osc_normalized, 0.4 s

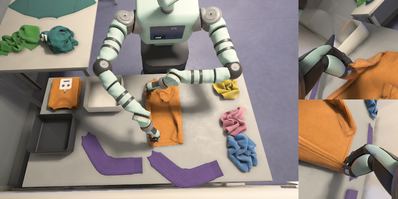R 669 -111 806, 24 -30 -92, 36 91 -20, 0, tips 13 36 103, 18 47 105, 3 46 104. L 397 -110 843, 0 -20 -98, -6 98 -20, 0, tips 13 -34 103, 17 -47 105, 3 -44 104. Base. Camera 897 -98 1797, -42 -2 -91, 3 100 -3

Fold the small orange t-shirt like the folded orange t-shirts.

[0.000, 0.077, -0.021, -0.150, -0.036, 0.006, 1.00, 0.000, 0.000, 0.000, 0.000, 0.000, 0.000, 0.000, 0.000, 0.000, -0.001, 0.194, -0.048, -0.097, -0.013, -0.052, 1.00, 0.000, 0.000, 0.000, 0.000, 0.000, 0.000, 0.000, 0.000, 0.000, 0.000, 0.000, 0.000]
